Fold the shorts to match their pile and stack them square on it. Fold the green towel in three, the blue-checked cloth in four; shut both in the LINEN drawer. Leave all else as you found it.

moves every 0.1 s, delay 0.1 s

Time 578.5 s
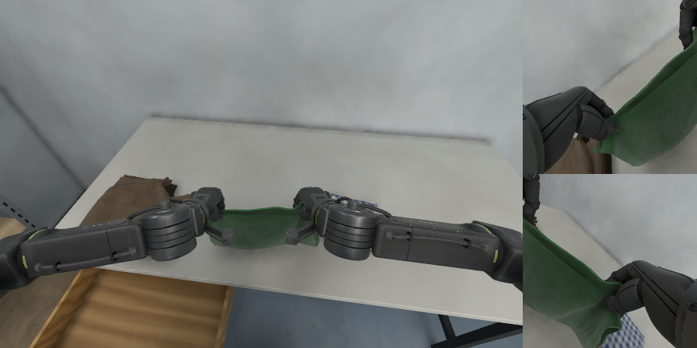C545 R523613332489597523490476597001t511535603i523547605m503551606r490542603l476543592e605580285 L475613331511597523494524403001t513467604i516453605m503453605r489458603l477457592e395582281 E500546

Rm501486494
Rt506528484
hold
hold
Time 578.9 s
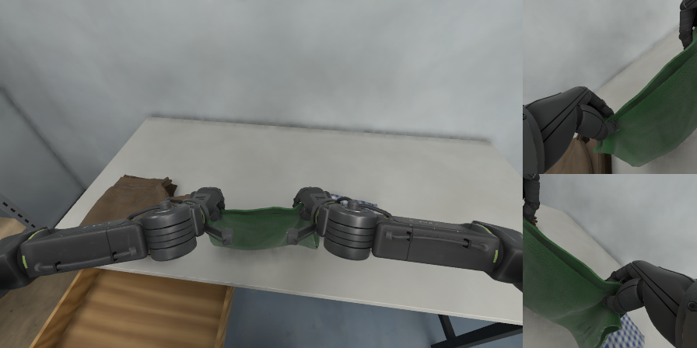C545 R523613332489597523490476597001t510535603i523547605m502551607r489542602l476543592e605580285 L475613331511597523494524403001t513467604i516453605m503453605r489458603l477457592e395582281 E500546

hold
hold
hold
hold
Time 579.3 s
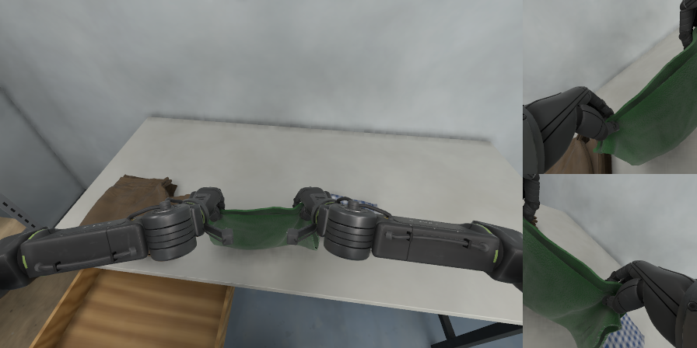C545 R523613332489597523490476597001t510535603i523547605m502551607r489542602l476542592e605580285 L475613331511597523494524403001t513467604i516453605m503453605r489458603l477457592e395582281 E500546

hold
hold
hold
hold
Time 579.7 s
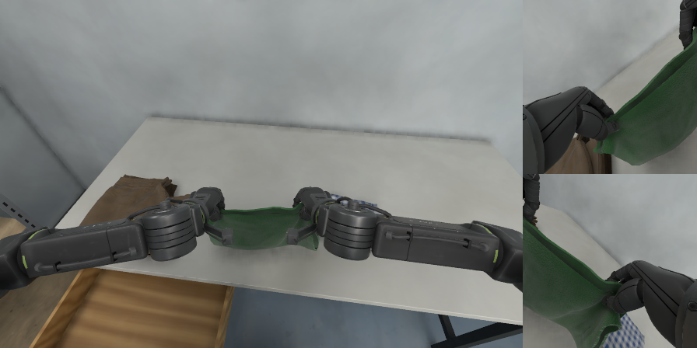C545 R523613332489597523490476597001t510535603i523547605m502551607r489542602l476542592e605580285 L475613331511597523494524403001t513467604i516453605m503453605r489458603l477457592e395582281 E500546

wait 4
B497501499
B488505496
B474510492
B461516487
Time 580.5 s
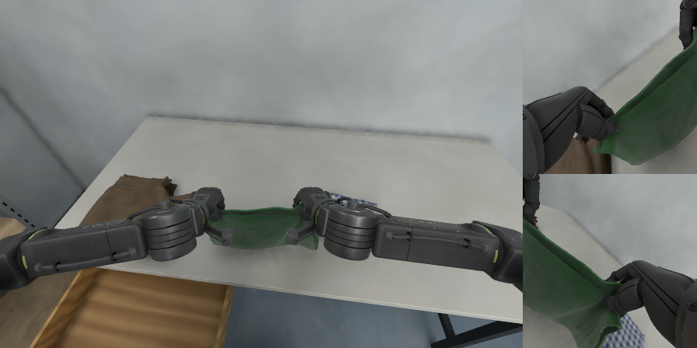C546 R523614331489597522490476597001t510535603i523547605m502551607r489542602l476542592e605580284 L475613331510597523494524403001t513467604i516453605m503453605r489458603l477457592e394582279 E500546

R498496493501500500500 B451520484
B447522483
B447521483
R500501503 B452519484
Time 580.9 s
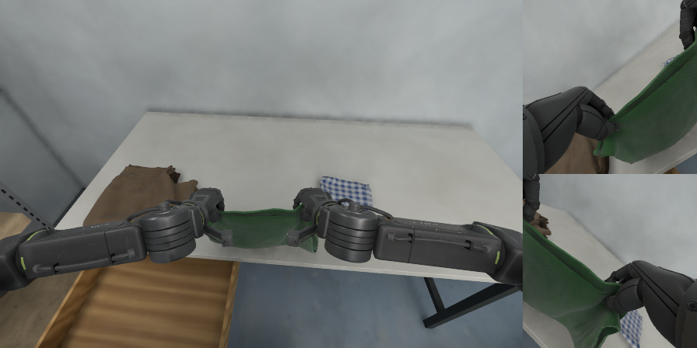C545 R523613331489597523490476596001t510535603i523547605m502551607r489542602l476542592e605580286 L475613331511597524494524403001t513467604i516453605m503453605r489458603l477457592e395582281 E500546

B460516487
Rr500498500 B473511491
B487506496
B497505499
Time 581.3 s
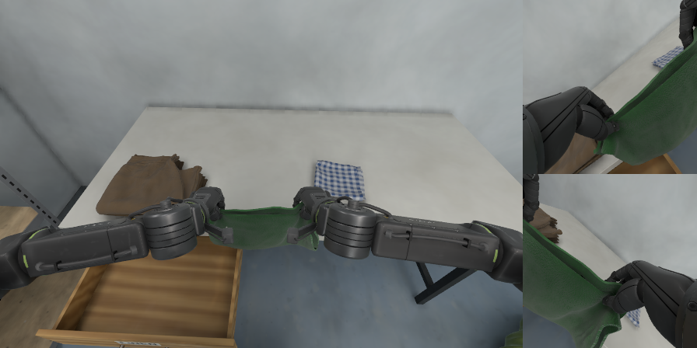C545 R523613333489597523490475596001t510536603i523547605m502551607r489542603l476542592e606580287 L475613332511597524494524403001t513467604i516453605m503453605r489458603l477457592e396582283 E500546

B501512499
B501523498
B500535498
B499544497
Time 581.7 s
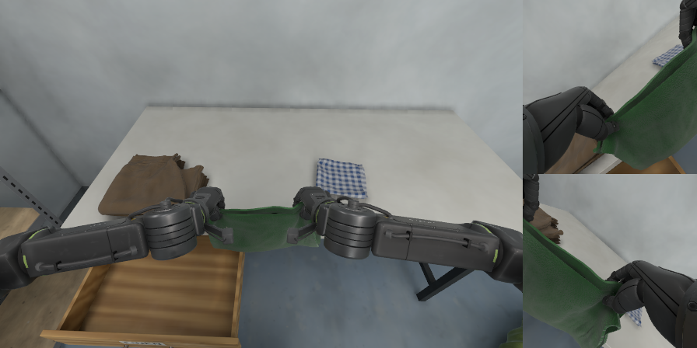C546 R522614332488597523491476597001t510535603i523547605m502551607r489542603l476542592e603580285 L475613331510597523494524403001t513467604i516453605m503453605r489458603l477457592e393582280 E500546

B499552497
B500558496
B500562496
B500564496
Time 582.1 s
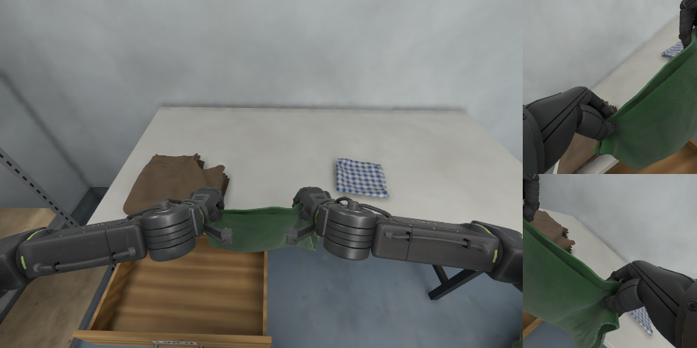C545 R522613332489597523490476597001t510536603i523547605m502551607r489542603l476542592e602580286 L475613331511597524494524403001t513467604i516453605m503453605r489458603l477457592e391582281 E500546

B500565496
B500564496
L499499499500501500500 B500560496
B500555496
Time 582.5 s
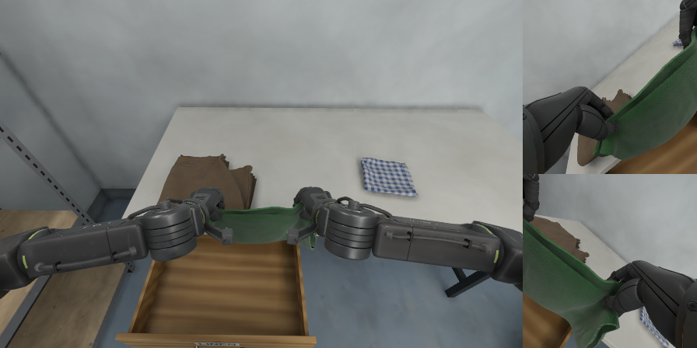C545 R523613332489597523490476597001t510536603i523547605m502551607r489542603l476542592e606580285 L475613331511597523494524403001t513467604i516453605m503453605r489458603l477457592e395582281 E500546

B500549497
B500540497
B500530498
B500520499
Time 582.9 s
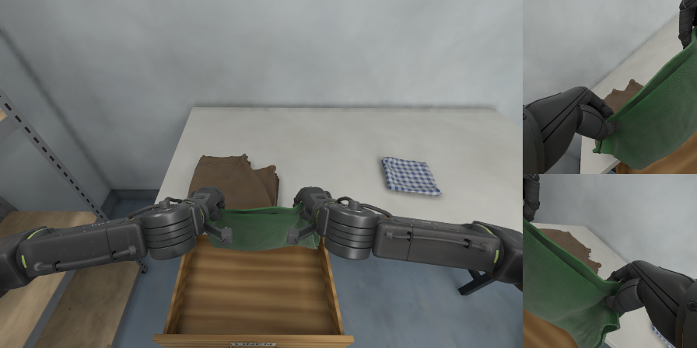C545 R523613332489597523490476597001t510536603i523547605m502551607r489542603l476542592e607580285 L476613331511597523493524403001t513467604i516453605m503453605r489458603l477457592e396582281 E500546

B499510499
hold
hold
hold
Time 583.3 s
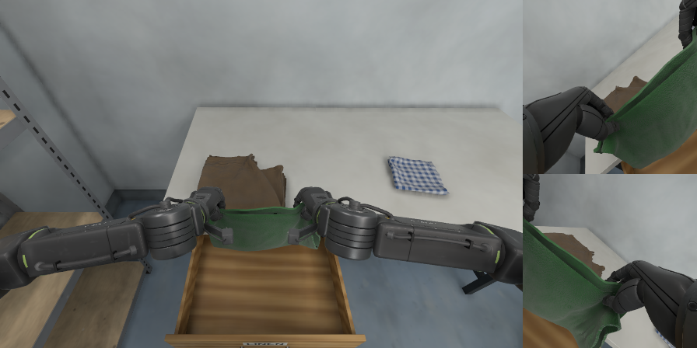C545 R524613332489597523490476597001t510536603i523547605m502551607r489542603l476542592e607580285 L476613331511597523493524403001t513467604i516453605m503453605r489458603l477457592e396582281 E500546

L499500499
hold
hold
hold
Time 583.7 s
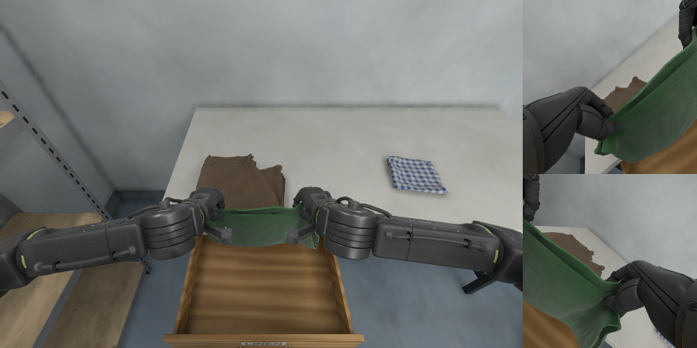C545 R523613332489597523490476597001t510536603i523547605m502551607r489542603l476542592e605580285 L475613331511597523493524403001t513467604i516453605m503453605r489458603l477457592e395582281 E500546

hold
hold
hold
hold
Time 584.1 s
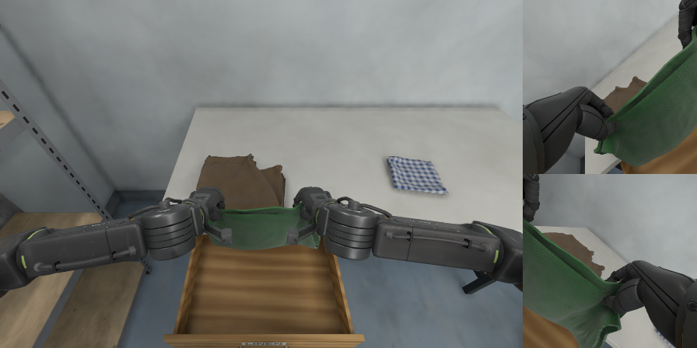C545 R523613332489597523490476597001t510536603i523547605m502551607r489542603l476542592e605580285 L475613331511597523493524403001t513467604i516453605m503453605r489458603l477457592e395582281 E500546

hold
hold
hold
hold
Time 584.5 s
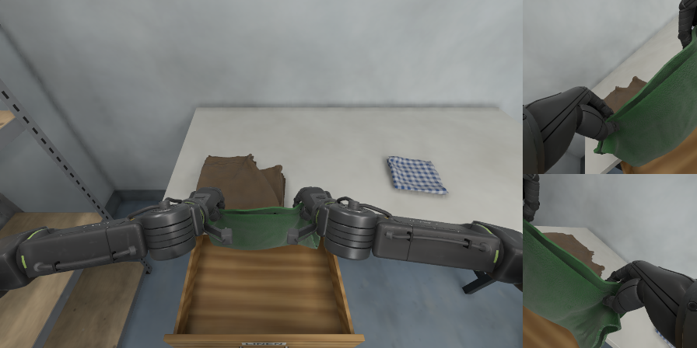C545 R523613332489597523490476597001t510536603i523547605m502551607r489542603l476542592e605580285 L475613331511597523493524403001t513467604i516453605m503453605r489458603l477457592e395582281 E500546

hold
hold
hold
hold
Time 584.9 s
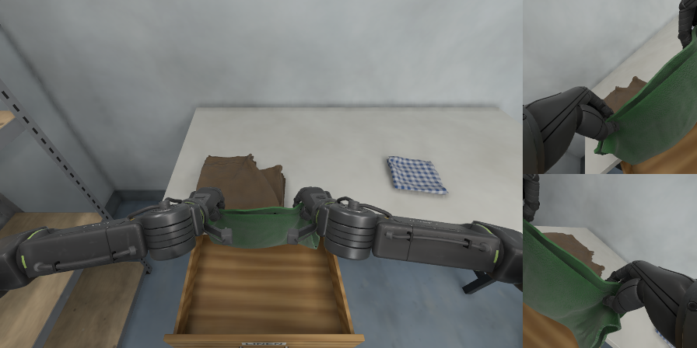C545 R523613332489597523490476597001t510536603i523547605m502551607r489542603l476542592e605580285 L475613331511597523493524403001t513467604i516453605m503453605r489458603l477457592e395582281 E500546

hold
hold
R501504500501500500500 L500504500501500500500
R501510500 L500510500
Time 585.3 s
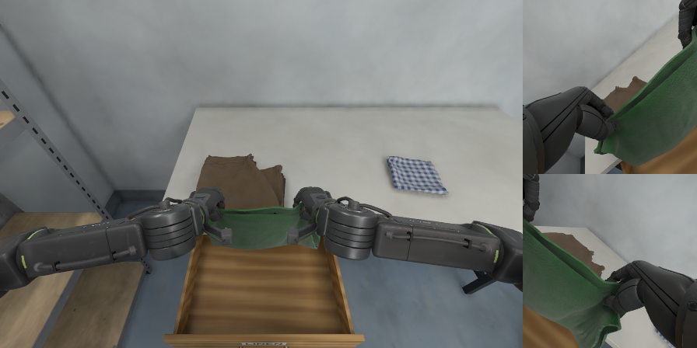C545 R523613332489597523490476597001t510536603i523547605m502551607r489542603l476542592e605580285 L475613331511597523493524403001t513467604i516453605m503453605r489458603l477457592e395582281 E500546

R502518502502501500500 L501518501503499500500
R503524503503501500500 L501524503503499500500
R504527504504501501500 L501527504504499499500
R504528504504501501500 L500528505504499499500
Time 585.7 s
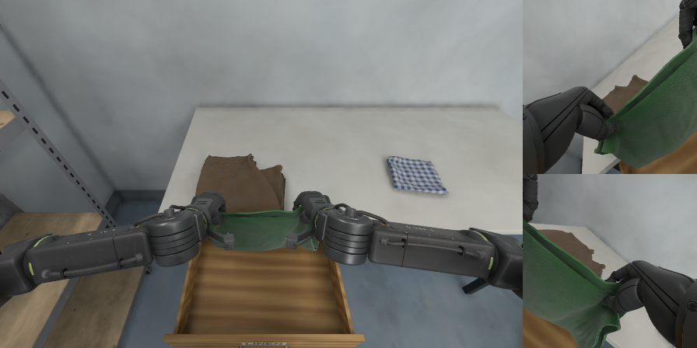C545 R523617333489596525491474596001t510536603i523547605m502551607r489542603l476542592e605583284 L476617332510596525493526404001t513467604i516453605m503453605r489458603l477457592e396585279 E500546

R503528504505501501500 L500528504504499500500
R502528505505501500500e497511495 L500528505504499500500e505512495
R502528506505501500500 L500528505505499500500e505511496
R502528507504501500500 L499528507505499500500
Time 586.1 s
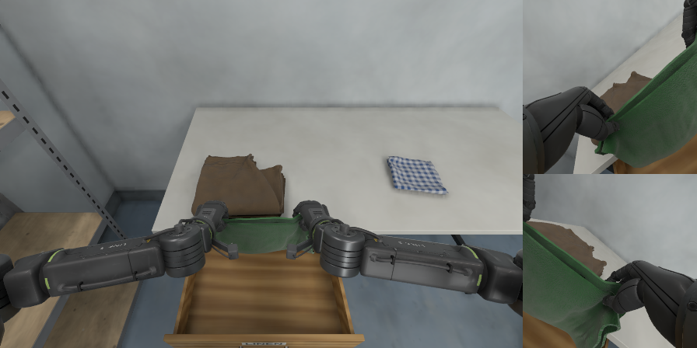C545 R524629335488595530492469595001t510536603i523547605m502551607r489542603l476542592e605587281 L476629334510595530495531405001t513467604i516453605m503453605r489458603l477457592e397590277 E500546

R501528508504501500500 L499528508505499500500
R501527509505501500500 L499528509505499500500
R501527509506501500500 L499528509506499500500
R501527508506501500500 L499528508506499501500
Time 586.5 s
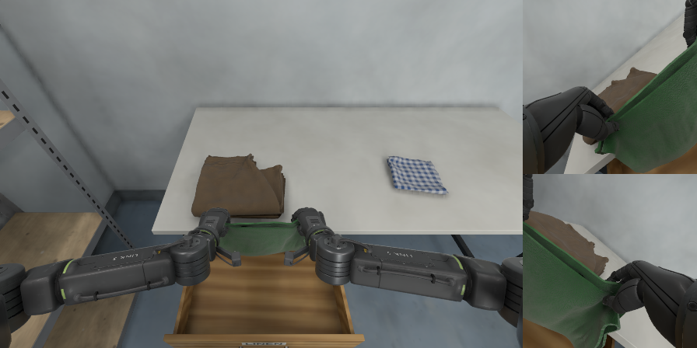C545 R524639338489593535493464593000t510536603i523547605m502551607r489542603l476542592e603592279 L476638338510593536496536407001t513466604i516453605m503453605r489458603l477457592e399594276 E500546

R500528504505500499500 L499528505
R501528501e492511497 L499528502503500500500e508510497
R501528497e493510497 L499528497502500500500
R501527494e493510496 L499527494
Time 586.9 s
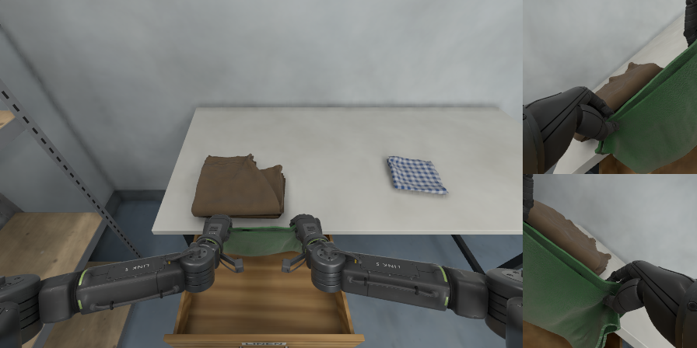C545 R524649341489591541493459591000t510536603i523547605m502551607r489542603l476542592e600597278 L476649340509591540496541409001t513466604i516453605m503453605r489458603l477457592e402599274 E500546

R501525489498501500500e495509495 L499525489498500501500
R501523485496500499500 L498523485496500501500
R501521481495500498500 L499521481495500502500
R501519479495500498500 L499520478494500502500
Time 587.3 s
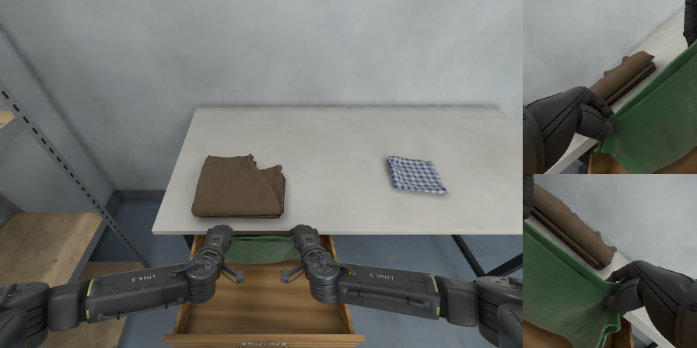C545 R524658338490591539493460592000t510536603i523547605m502551607r489542603l476542592e598600276 L476658337509591539495540408001t513466604i516453605m503453605r489458603l477457592e404602272 E500546

R501518477494500498500 L499518477494500502500
R501518477493500498500 L499518477493500502500
R501518477493500498500 L499518477493500502500
R501518477493500498500e499503497 L499518477493500502500
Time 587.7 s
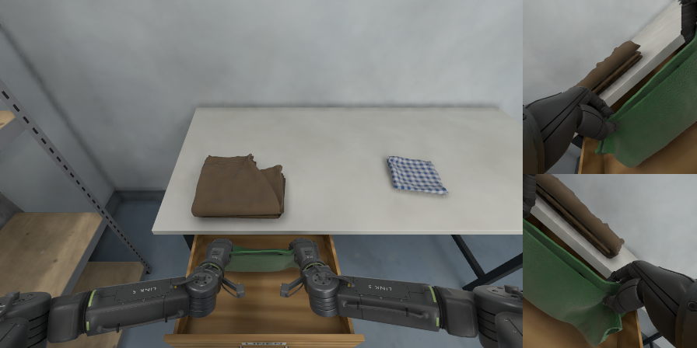C545 R524665330492594533492467594000t510536603i523547605m502551607r489542603l476542592e597602274 L476665329507594533494533406001t513466604i516453605m503453605r489458603l477457592e404604269 E500546

R501516479493500499500 L499516479494500502500
R501513482494500499500 L499513482494500501500e500501499
R501510485495500499500 L499510485495500501500
R501507489 L499507489496500501500
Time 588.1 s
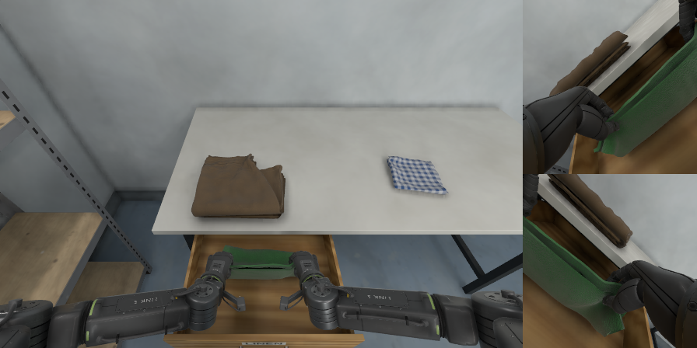C545 R525671323493597525491474596000t510536603i523547605m502551607r489542603l476542592e597604272 L476671322506597526494526404001t513467604i516453605m503453605r489458603l477457592e405606267 E500546

R501503493498500499500
R501501497
hold
hold
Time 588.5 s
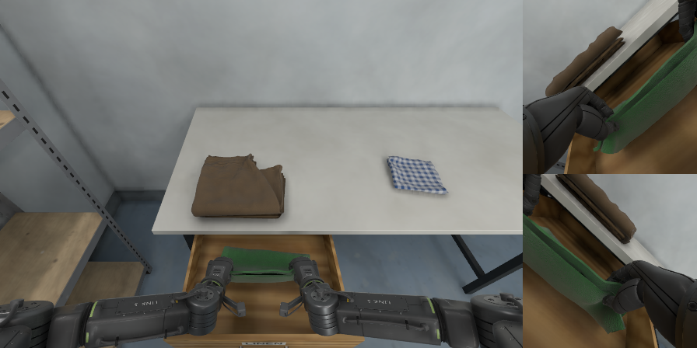C545 R525673320494597522491477597000t510536603i523547605m502551607r489542603l476542592e597604271 L476673319505597522493523403001t513467604i516453605m503453605r489458603l477457592e405606267 E500546

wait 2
R501501497499500500500 L499501497
R501503494 L499504494499500501500
R501507489498500499500 L499508490498500501500
R501510486497500499500 L499510488497500501500
R501512484496500499500 L499511486496500501500
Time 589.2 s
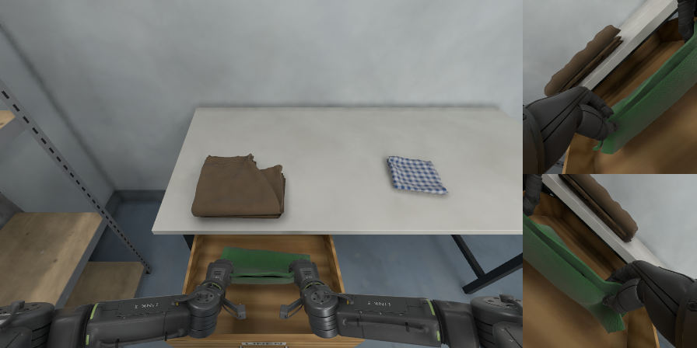C545 R525674318494598521491478597000t510536603i523547605m502551607r489542603l476542592e597605271 L476674318505598521493522403001t513467604i516453605m503453605r489458603l477457592e405607267 E500546

R501512483496501499500 L499512485496500501500
R500512483496501498500 L498512485496500502500
R500512483495500498500 L498512485495500502500
R500512483495500499500 L498512484495500501500
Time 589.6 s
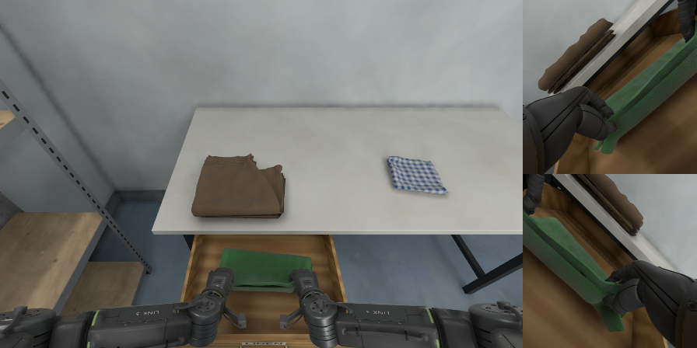C545 R525679312496598517491483598000t510536603i523547605m502550607r489542603l476542592e596607269 L476678313504598517493517402001t513467604i516453605m503453605r489458603l477457592e406608265 E500546

R501511483494500499500e499501499 L499512483494500501500
R501511483494500499500e499500500 L499512483494500501500
R501511483493500499500 L499511483493500501500
R501509484493500500500 L499509484493500501500
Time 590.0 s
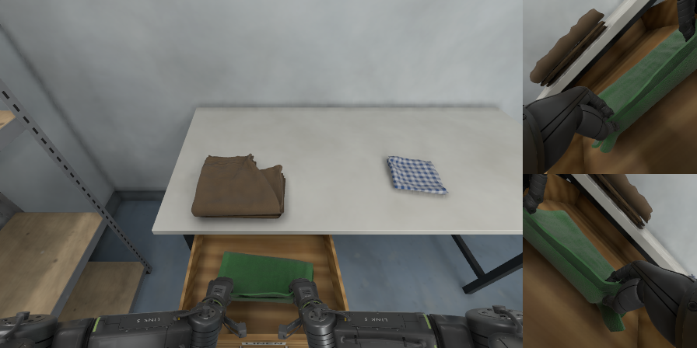C545 R525683307497599510490489599000t510536603i523547605m502550607r489542603l476542592e595608268 L476683307503599510492511401001t513467604i516453605m503453605r489458603l477457592e406609263 E500546

R501507485494500500500 L499507486494500501500
R501505488495500500500 L499505488e500500501
R501504491 L499503491497499500500
R501502495498500499500 L499502495
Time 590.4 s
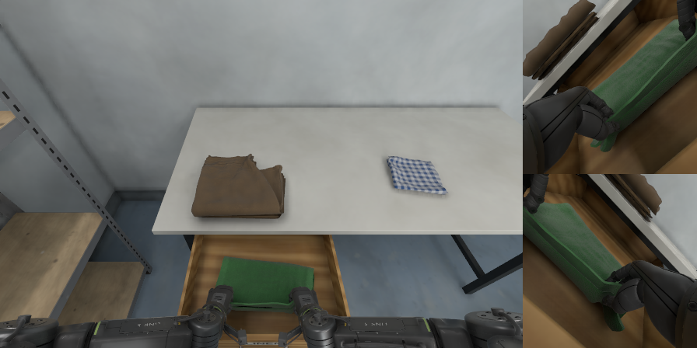C545 R525686302497600504490496599001t510535603i523547605m502550607r489542603l476542592e595608267 L476686302502600504492504400001t514467604i516453605m503453605r489458603l477457592e407610263 E500546

hold
L499500499
hold
hold
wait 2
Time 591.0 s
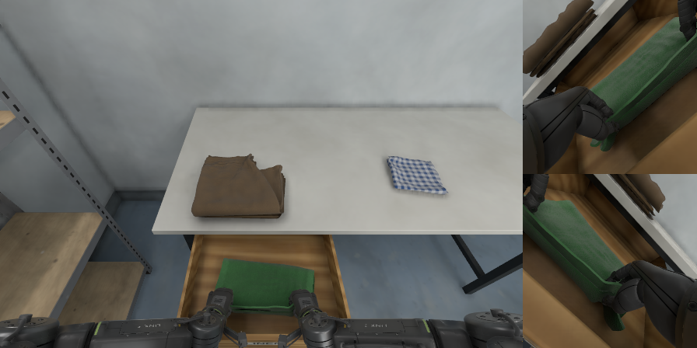C545 R525687300498600502490498599001t510535603i523547605m502550607r489542603l476542592e595608267 L476687301502600502493502400001t514467604i516453605m503453605r489458603l477457592e407610263 E500546

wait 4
Rt506525487m502487495r500500499 Lt503473486i500516493m500508497
Rt504514494i494491496m501491496r500502499l500503500 L499499499t501484494i500509497m500504499r500497500l500497500
R501499499t502498500i495499499m501498498r500507500l501506500 Lt499500499i501500499m500498500r500493500l500493500
R501499498t502496501i496501500r501505500 L499499498t499502500i501499500m500499500r500495500l500494500
Rt503491501i496502499m501502498r501508500l501506500 L499498498t499506500i501495500m500495500r500493499l500493500
R501498498t502495501i497501499m500500499r500504500l500504500 L500498497t499504500i501497500m500497500r500496500l500496500
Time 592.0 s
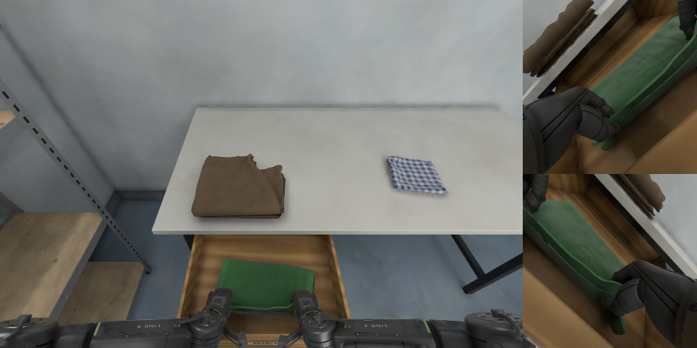C545 R525687300498600502490498599007t512530604i519550606m503550606r489548603l477548592e595608267 L476687300502600502493502400006t513470604i518451605m503452605r489453603l477451592e407610263 E500546

R501498498t502493500i497504499m500504499r500506500l500507500 L500498497499500500500t499507500i500493500m501494500r500493500l500493500
R500498497t501496500i499503500m500502501r500502500l499505500 Lt499502500i500498500m500498500r500497500l500497500
R500499497499500500500t500495499i501505500m500506500r500506500l500507500 L500499498t500505500i500495500m500495500r500494500l500494500
Rt499500500i501502501m500502501r500502500l500503500 L500499498t500501500i500499500m500498500r500498500l500498500
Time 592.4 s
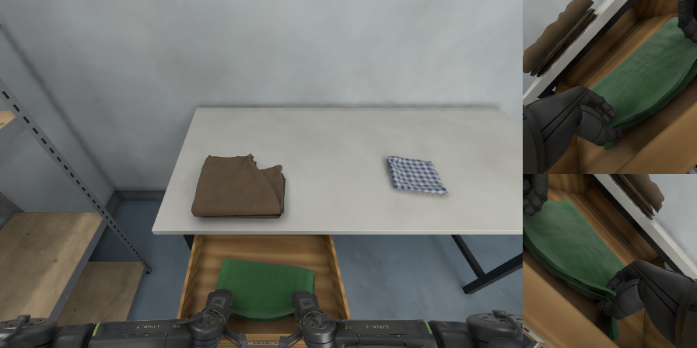C545 R525686299498600502490498599018t514523605i516554605m503553605r490553602l477555592e596608266 L476686300502600501493501400017t512476604i518446605m503446605r489447602l477445592e406610263 E500546

R500498498t499496500i501505500m500506500r500506500l500506500 L500498497499500500500t500505500i500495500m500494500r500494500l500494500
R500497498499500500500t499499500i501502500m500502500r500502500l500502500 L500498497t500502500i500498500m500498500r500498500l500498500
R500496497t500495500i501505500m500505500r500506500l500506500 L500497497t500505500i500495500m500495500r500494500l500495500
R500495496t500498500i500502500m500502500r500502500l500502500 L500495497t500502500i500498500m500498500r500498500l500499500
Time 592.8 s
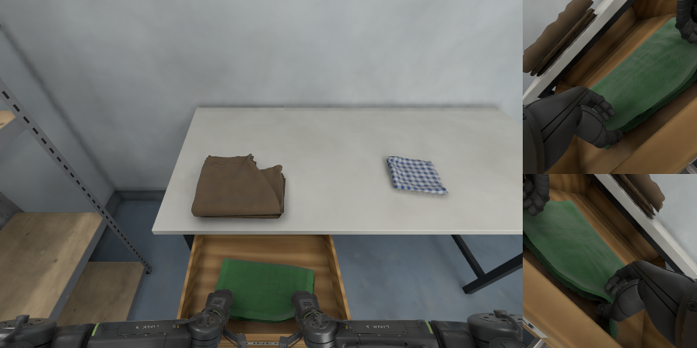C545 R525686298498600500490499599025t513520605i517558605m503558605r490558603l477560592e596608266 L476686299502600500493500400025t512479604i518442605m503442605r489442602l477440592e406609262 E500546

R500492496t500495500i500505500m500505500r500505500l500505500 L500492496t500505500i500495500m500495500r500495500l500495500
R500489496t500498500i500503500m500503500r500502500l500502500 L500488496t500502500i500498500m500497500r500498500l500498500
R500482497501500501500t500495500i500505500m500505500r500505500l500505500 L499482497t500506500i500495500m500495500r500495500l500495500
R500476499502500501500t500499500i500501500m500501500r500501500l500501500e508492503 L500475499501500499500t500501500i500499500m500499500r500499500l500498500
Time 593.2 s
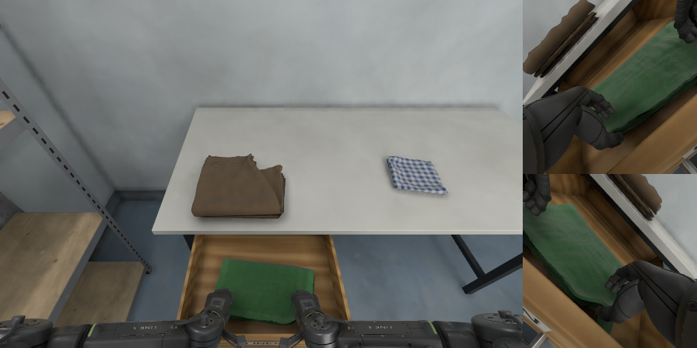C545 R525683297498600500490500599034t513516605i518563605m503563605r489563603l477565592e597607266 L476683298502600500493500400033t512483604i518437605m503437605r489437602l477436592e405609262 E500546

R500469500503500501500t500495500i500504500m500504500r500504500l500504500e510490503 L500469500503500499500t501505500i500496500m500496500r500496500l500495500
R500465501503500502500e511489503 L500465501504500498500
R501463502504500502500e511489501 L499463502505500498500
R501463505506501502500e511489501 L498463505506500498500
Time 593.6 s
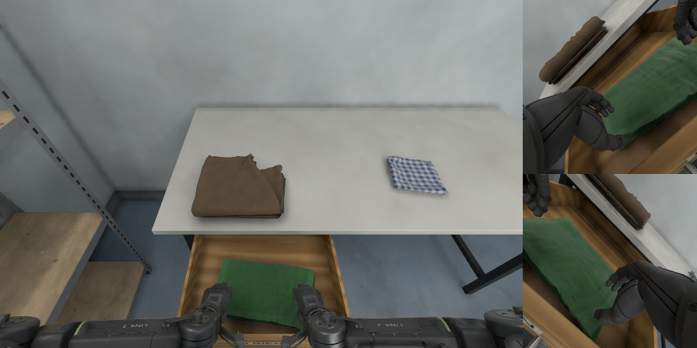C545 R525672298496600503490497599043t512512605i518567605m503567605r489567603l477569592e600604267 L476672298504600503493504400042t513488604i518433605m503433605r489433602l477430592e402606262 E500546

R502464508507501502500e510489502 L498464508506500498500
R502465511507500503500 L498466512507500498500
R503467514507500503500 L498467515507500498500
R502469516507500502500 L497469516507500498500e492488507
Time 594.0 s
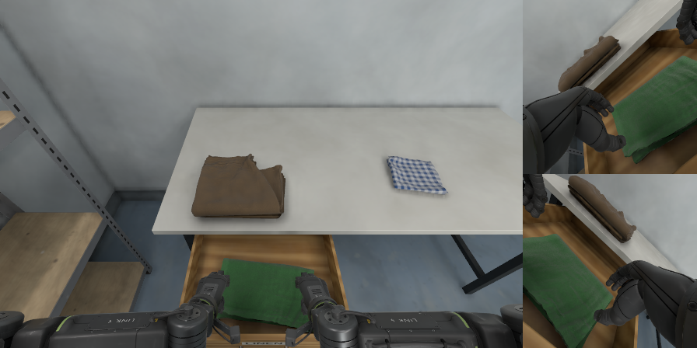C545 R526659301493599511491489599044t512511605i518567605m503568605r489567603l477569592e604600267 L476659302506599511493511401043t513489604i518433605m503432605r489433602l477430592e398602263 E500546

R503472518506500502500 L497472518506500498500
R502475520505500502500 L497475520505499498500
R502478524504501502500 L497478523504499498500
R502479526504501501500 L498479526504500499500
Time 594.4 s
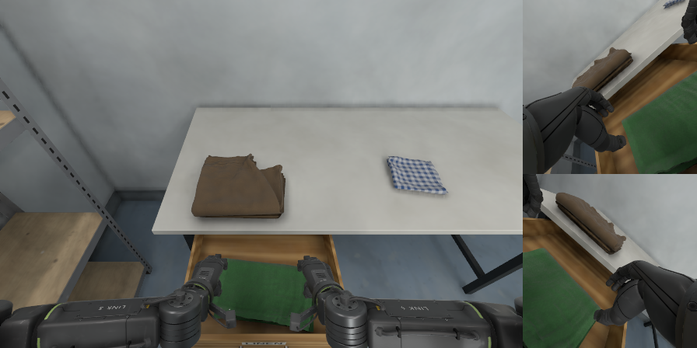C545 R526650308491598517491482598044t512511605i518567605m503568605r489567603l477569592e607597269 L474650309508598518494518402043t513489604i518433605m503432605r489433602l477430592e395599265 E500546

R502481527504500501500e502489511 L498482527504500499500
R503485526504500501500e501489511 L498485526504500499500
R502489522 L498489522
R501492518 L499491517502500499500
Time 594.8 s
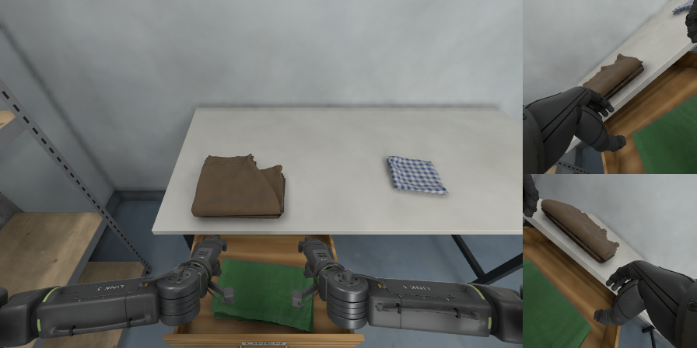C545 R527644318490597522492477597044t512511605i518567605m503568605r489567603l477569592e608593272 L474644318509597522494523403043t513489604i518433605m503432605r489433602l477430592e395596268 E500546

R501494511501500500500 L499494511
R500497505501500500500
hold
hold
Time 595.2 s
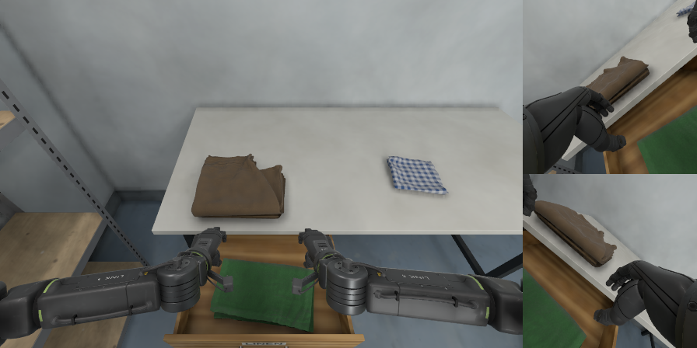C545 R527642322489597523492476597044t512511605i518567605m503568605r489567603l477569592e607591274 L473642322510597523495524403043t513489604i518433605m503432605r489433602l477430592e395594270 E500546

R500499499
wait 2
B500499500
B501494500
B501486499
B502476497
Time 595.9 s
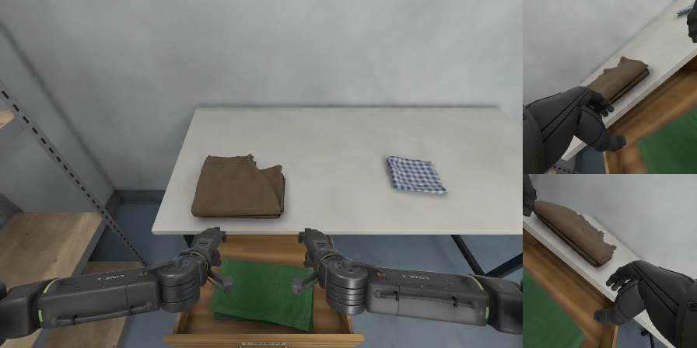C545 R527642322489597523492476597044t512511605i518567605m503568605r489567603l477569592e608592274 L473642322510597523495524403043t513489604i518433605m503432605r489433602l477430592e396594270 E500546

B503466496
B504457496
B504450496
B505444495
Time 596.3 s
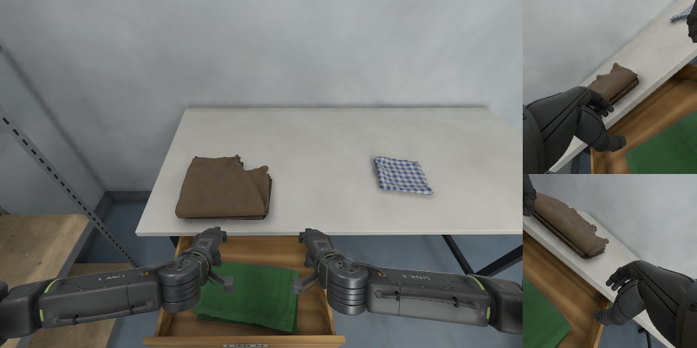C545 R528642322490597523492476597044t512511605i518567605m503568605r489567603l477569592e609591274 L474642322510597523495524403043t513489604i518433605m503432605r489433602l477430592e396594270 E500546

B505439494
B506435493
B506433493
B506432493
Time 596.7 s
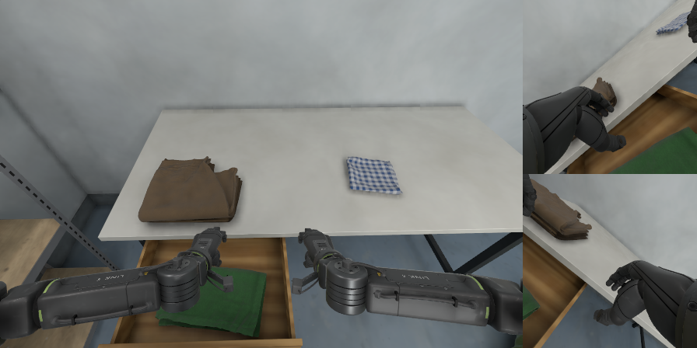C545 R527642322490597523492476597044t512511605i518567605m503568605r489567603l477569592e608592274 L474642322510597523495524403043t513489604i518433605m503432605r489433602l477430592e395594270 E500546

B505433494
B505436494
B505440494
B505444494
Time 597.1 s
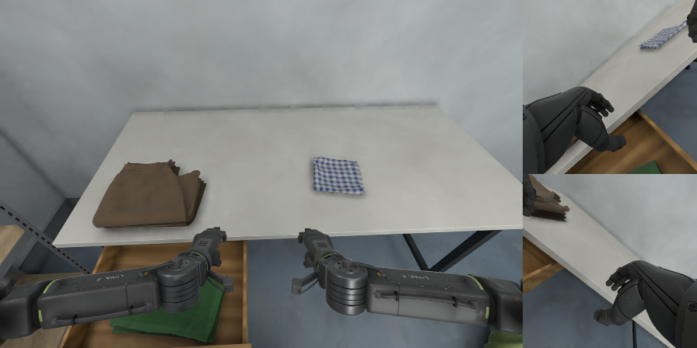C545 R527642322489597523492476597044t512511605i518567605m503568605r489567603l477569592e607591274 L473642322510597523495524403043t513489604i518433605m503432605r489433602l477430592e394594269 E500546

B504450495
B504458496
B503467497
B502476498
